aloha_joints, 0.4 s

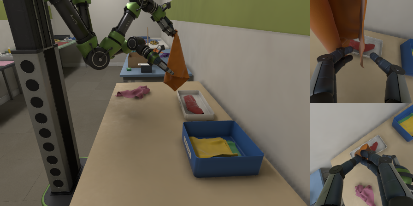R joints -31 18 125 4 -77 138, 588 29 447, 64 -5 -77, -40 -88 -27, 0, tips 0 -7 145, 12 6 147, -12 4 147. L joints -32 -1 109 7 -48 111, 574 -15 246, 75 13 -65, 17 -99 0, 39, tips 0 29 145, 12 -27 146, -12 -28 146. Torso joints 732. Base. Camera 438 -1074 524, 5 91 -40, 100 -5 0
[-0.558, -0.019, 1.911, 0.121, -0.839, 1.939, 0.31, 0.000, 0.029, 0.145, 0.012, -0.027, 0.146, -0.012, -0.028, 0.146, -0.536, 0.315, 2.179, 0.071, -1.348, 2.400, 0.00, 0.000, -0.007, 0.145, 0.012, 0.006, 0.147, -0.012, 0.004, 0.147, 0.732, 0.000, 0.000, 0.000]

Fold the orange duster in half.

[-0.559, -0.019, 1.911, 0.121, -0.839, 1.939, 0.31, 0.000, 0.029, 0.145, 0.012, -0.028, 0.147, -0.012, -0.028, 0.146, -0.537, 0.315, 2.179, 0.071, -1.348, 2.400, 0.00, 0.000, 0.022, 0.127, 0.012, -0.019, 0.134, -0.012, -0.019, 0.134, 0.732, 0.000, 0.000, 0.000]
